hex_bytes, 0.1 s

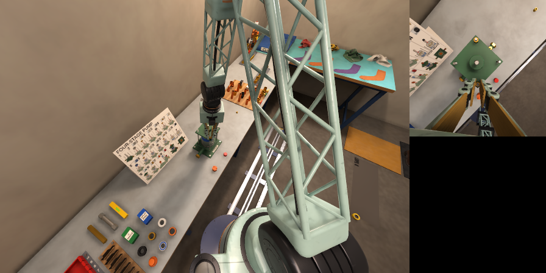R 35 745 535, 0 100 0, 100 0 3, 12. Base. Head -2 55. Camera 1761, 0 82 58, 100 0 0

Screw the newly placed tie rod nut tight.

8008008007FF7FF814DF0800800800800800
